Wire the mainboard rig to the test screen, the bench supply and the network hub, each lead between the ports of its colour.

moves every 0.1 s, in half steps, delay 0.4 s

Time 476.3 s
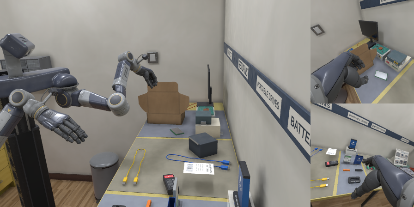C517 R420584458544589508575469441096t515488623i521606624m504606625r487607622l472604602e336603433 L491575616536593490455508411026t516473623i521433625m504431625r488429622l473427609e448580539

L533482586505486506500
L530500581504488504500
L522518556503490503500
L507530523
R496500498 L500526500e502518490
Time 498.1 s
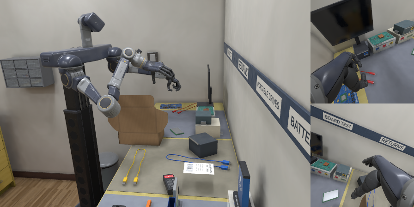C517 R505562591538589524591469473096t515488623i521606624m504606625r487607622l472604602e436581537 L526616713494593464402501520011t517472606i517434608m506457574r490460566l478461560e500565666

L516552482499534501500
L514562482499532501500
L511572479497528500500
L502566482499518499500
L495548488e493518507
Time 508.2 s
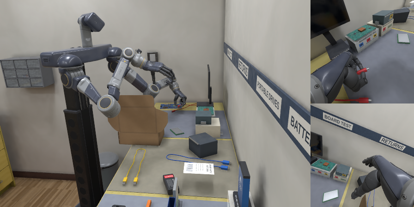C517 R505562591538589524591469473096t515488623i521606624m504606625r487607622l472604602e436581537 L534640698481591464412500548002t518467607i519445609m506455563r490458556l478458551e483600670

L497478476500464500500t501497497i501508495
L497480476500466500500t500497497
L498482477501466501500
L498484477501466501500
L497486476500464500500e467494443
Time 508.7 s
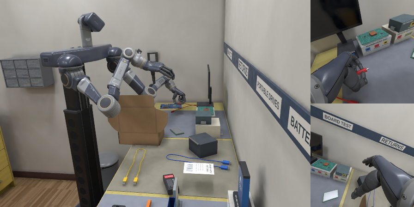C517 R505562591538589524591469473096t515488623i521606624m504606625r487607622l472604602e436581537 L534634691495591460401500512002t518467607i518444609m506455563r490457556l478458551e476602652

L498490474500464500500e463492442
L498492474500466500500e459492446
L497494476501466499500e454490447
L497496476503464500500
L497500476501464501500
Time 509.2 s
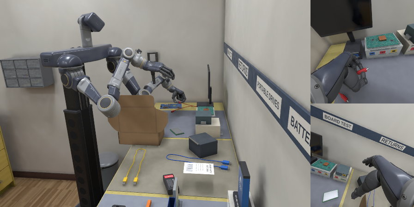C517 R505562591538589524591469473096t515488623i521606624m504606625r487607622l472604602e436581537 L535630685509592461403500478002t518467606i518444609m506455563r490457556l478458551e467602638

L498502474500464500500
L498504474500466500500
L497508476500466500500
L498510477500464500500
L500512476501464501500
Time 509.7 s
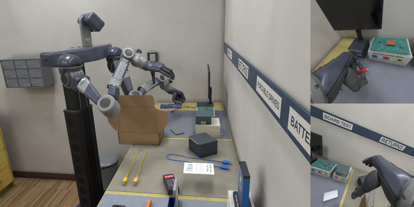C517 R505562591538589524591469473096t515488623i521606624m504606625r487607622l472604602e436581537 L535630679520592466414500449002t518467606i518444609m506455563r490457556l478458551e457599626

L500514476501464501500e479444457
L500514476500464500500e486438461
L500514476500464500500
L500516476501464501500
L501518475501464501500
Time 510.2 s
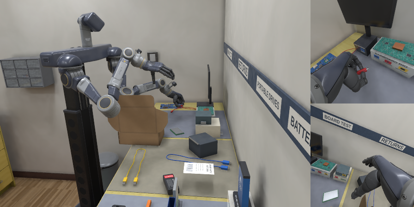C517 R505562591538589524591469473096t515488623i521606624m504606625r487607622l472604602e436581537 L535633672530592475436500423002t518467606i519444609m506455563r490457556l478458551e446590614

L504520475500464500500
L510526475500466500500
L512530478500468500500e505530512
L516530488501478499500e515526513
L517526498e518522514
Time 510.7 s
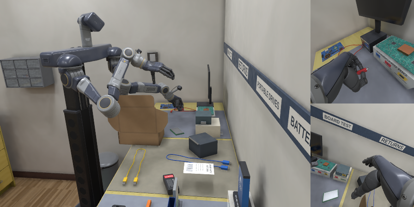C517 R505562591538589524591469473096t515488623i521606624m504606625r487607622l472604602e436581537 L537638664537592487469500405002t518467606i519444609m506455563r490457556l478458551e443575606

L511516500
hold
hold
hold
hold
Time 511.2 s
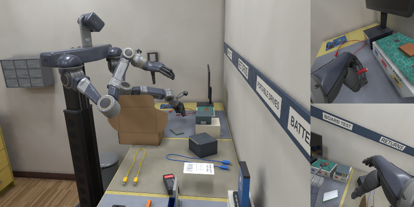C517 R505562591538589524591469473096t515488623i521606624m504606625r487607622l472604602e436581537 L541645661538592494484501401002t518467606i519444609m506455563r490457556l478458551e445580609

hold
L504500502
L513500499
L521500497500502500500
L527500494
L531500496499502499500
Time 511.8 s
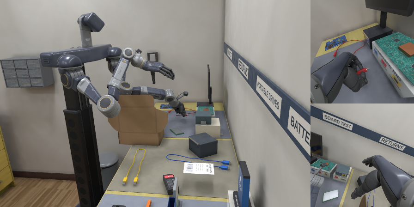C517 R505562591538589524591469473096t515488623i521606624m504606625r487607622l472604602e436581537 L541646661539592494484501401002t518467606i519444609m506455563r490457556l478458551e446581609

L529500496
L521500497
L514500498500502500500
hold
L500498500
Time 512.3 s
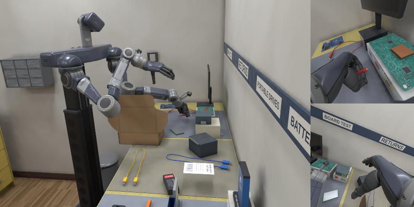C517 R505562591538589524591469473096t515488623i521606624m504606625r487607622l472604602e436581537 L548646660539592493483500402002t518467606i519444609m506455563r490457556l478458551e450582611

L499498501
hold
hold
hold
hold
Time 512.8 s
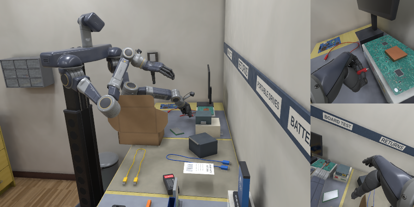C517 R505562591538589524591469473096t515488623i521606624m504606625r487607622l472604602e436581537 L552646659539592493482500402002t518467606i519444609m506455563r490457556l478458551e453582612

hold
Lt499498497
L499498501500498500500
L501498501500496503500
L504500502501494504500
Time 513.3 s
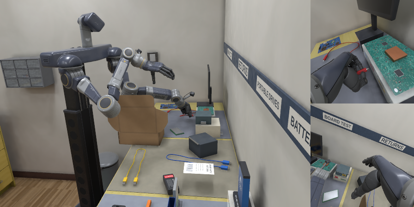C517 R505562591538589524591469473096t515488623i521606624m504606625r487607622l472604602e436581537 L552646659539592493482500402002t518467606i519444609m506455563r490457556l478458551e453582612

L506500500501496504500
L507498499500498503500
L507498499
L507498499e513496505
L506498497e511494503
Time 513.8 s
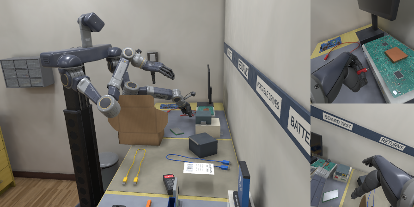C517 R505562591538589524591469473096t515488623i521606624m504606625r487607622l472604602e436581537 L552646659537593495485500401002t518467606i519445608m506455563r490457556l478458551e455582613

L503498497
L501498499
hold
Lt500496498i502509495
Lt500495497i502510494
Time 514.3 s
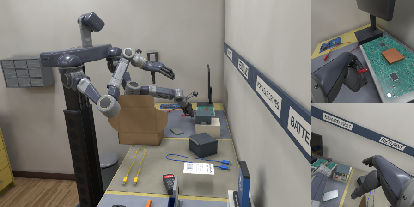C517 R505562591538589524591469473096t515488623i521606624m504606625r487607622l472604602e436581537 L555646659536593495485500401002t518467606i519445608m506455563r490457556l478458551e458581614

L503498497500498500500t501490495i503515491
L509498495500494500500t501484491i504519486
L510500496500494500500t502482489i505521484
hold
L506498497
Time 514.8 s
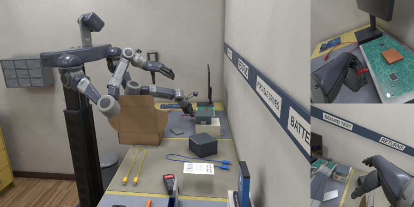C517 R505562591538589524591469473096t515488623i521606624m504606625r487607622l472604602e436581537 L555646659536593495486500401002t517467606i519445608m506455563r490457556l478458551e458581614

hold
hold
hold
L512498495500496500500
L516498494500494500500
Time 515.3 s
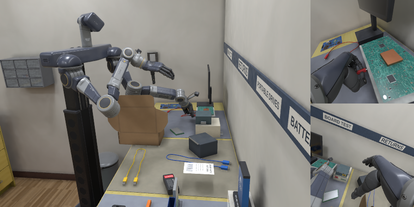C517 R505562591538589524591469473096t515488623i521606624m504606625r487607622l472604602e436581537 L556646658536593496489500401001t516466606i519445608m506455563r490457556l478458551e459582615

L513498493499496499500
hold
hold
L509496495
hold
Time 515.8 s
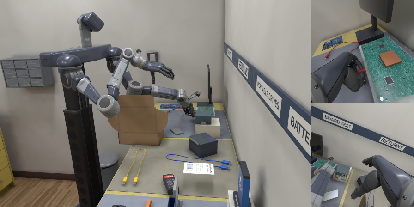C517 R505562591538589524591469473096t515488623i521606624m504606625r487607622l472604602e436581537 L557646658536593497492500400001t516466606i519444608m506455563r490457556l478458551e461582616

L504498499501504499500
L500498500501506499500
L494498503500506500500t505483489i505521485
L490498504
L491498502500502500500t504484490i505520486
Lt503487492i504517489
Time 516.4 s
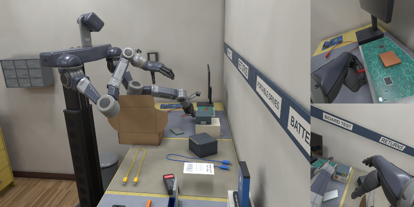C517 R505562591538589524591469473096t515488623i521606624m504606625r487607622l472604602e436581537 L557646658536593497492500400001t515466606i519444608m506455563r490457556l478458551e461582616

Lt502485491i504518487
Lt503483489i505520485
L497498500500500500500t503482488i505521484
hold
hold
